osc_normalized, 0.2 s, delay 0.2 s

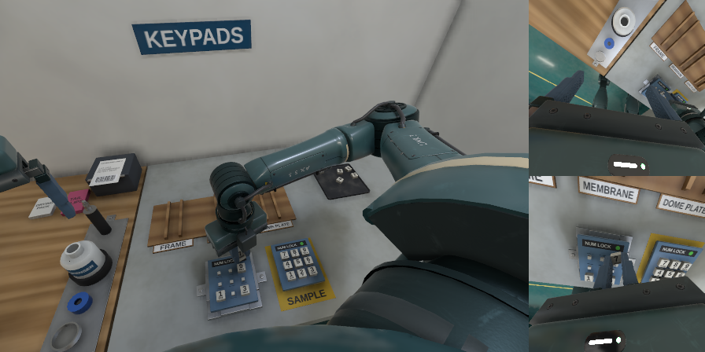R 340 -181 67, 0 0 -100, -6 -100 0, 17. L 452 94 273, 0 0 -100, 0 -100 0, 110. Base. Head -39 42. Camera 95 -52 541, 58 -46 -67, -62 -78 0

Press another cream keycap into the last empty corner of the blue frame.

[-0.003, 0.086, -0.013, 0.006, -0.009, -0.141, 0.84, 0.000, 0.000, 0.000, 0.000, 0.000, 0.000, -1.00, 0.000, 0.000, 0.000, 0.000, 0.000]
